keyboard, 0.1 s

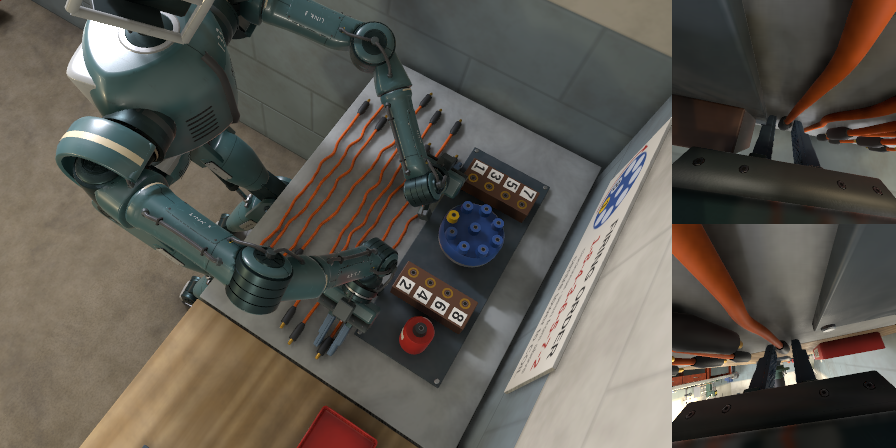R 13 1124 262, -46 58 -67, 82 1 -57, 22. L 301 1124 687, 47 59 66, -82 0 58, 22. Base. Camera 1139, 3 90 42, 100 -3 0

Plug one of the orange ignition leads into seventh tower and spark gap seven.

R> s1 x22 L> x22
